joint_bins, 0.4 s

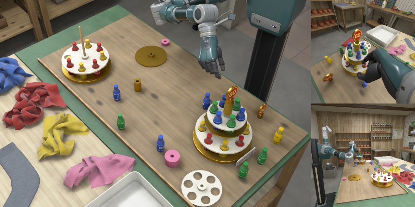R joints 69 39 -52 119 -112 77 -114, 491 27 238, -13 47 -87, 97 26 0, 18, tips 15 24 124, 15 71 125, 7 43 74, -10 40 66, -21 39 59. Torso joints 616. Base. Camera 1455 471 1193, -53 -42 -74, -62 79 0

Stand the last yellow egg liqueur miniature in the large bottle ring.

138 78 107 108 107 128 142 49 128 128 128 128 128 128 128 128 128 128 128 128 128 128 128 128 128 128 128
